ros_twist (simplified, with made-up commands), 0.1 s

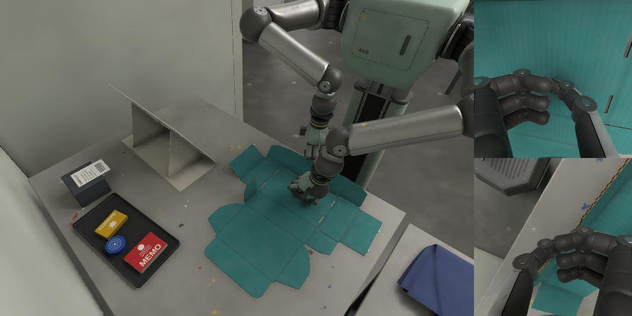R 388 -51 867, 0 -1 -100, 80 59 -1, 0, tips 0 9 141, 23 11 108, 0 12 109, -23 11 108. L 540 26 817, -8 -20 -98, 3 98 -20, 0, tips 0 -2 143, 23 -11 108, 0 -11 108, -23 -11 108. Base. Camera 1096 234 1583, -52 -48 -71, -66 75 -3

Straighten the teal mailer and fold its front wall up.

right_twist: {linear: {x: -0.053, y: -0.048, z: -0.110}, angular: {x: -0.03, y: -0.02, z: 0.39}}
right_gripper: {position: 0.000}
right_thumb: {thumb_x: 0.000, thumb_y: -0.013, thumb_z: 0.009}
right_index: {index_x: 0.000, index_y: 0.000, index_z: 0.000}
right_middle: {middle_x: 0.000, middle_y: 0.000, middle_z: 0.000}
right_ring: {ring_x: 0.000, ring_y: 0.000, ring_z: 0.000}
left_twist: {linear: {x: 0.000, y: 0.000, z: 0.000}, angular: {x: 0.00, y: 0.00, z: 0.00}}
left_gripper: {position: 0.020}
left_thumb: {thumb_x: 0.000, thumb_y: 0.000, thumb_z: 0.000}
left_index: {index_x: 0.000, index_y: 0.000, index_z: 0.000}
left_middle: {middle_x: 0.000, middle_y: 0.000, middle_z: 0.000}
left_ring: {ring_x: 0.000, ring_y: 0.000, ring_z: 0.000}
cmd_vel: {linear: {x: 0.000, y: 0.000}, angular: {z: 0.00}}
